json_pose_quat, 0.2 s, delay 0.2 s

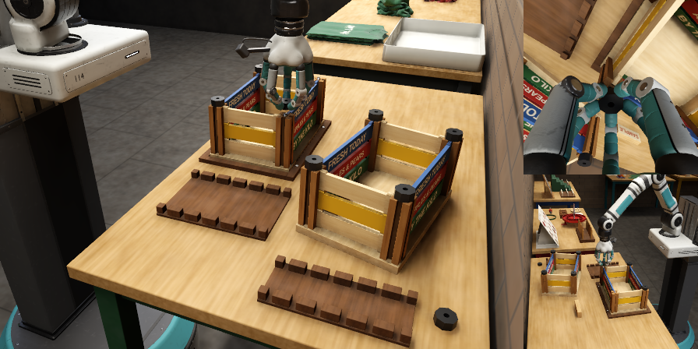R 556 148 178, -1 -1 -100, 32 95 -1, 27, tips 0 -21 146, 20 -7 145, 13 18 146, -12 17 145, -20 -7 145. Base. Camera 866 -762 558, -32 80 -51, 93 38 0
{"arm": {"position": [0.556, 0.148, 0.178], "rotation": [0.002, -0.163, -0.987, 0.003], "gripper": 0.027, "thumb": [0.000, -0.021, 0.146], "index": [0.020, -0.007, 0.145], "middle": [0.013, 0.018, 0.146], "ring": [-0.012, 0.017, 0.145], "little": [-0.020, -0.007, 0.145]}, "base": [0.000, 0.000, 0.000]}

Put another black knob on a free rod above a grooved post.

{"arm": {"position": [0.556, 0.149, 0.178], "rotation": [0.003, 0.106, -0.994, 0.004], "gripper": 0.012, "thumb": [0.000, -0.011, 0.141], "index": [0.007, -0.003, 0.138], "middle": [0.005, 0.005, 0.139], "ring": [-0.004, 0.007, 0.139], "little": [-0.007, -0.002, 0.139]}}
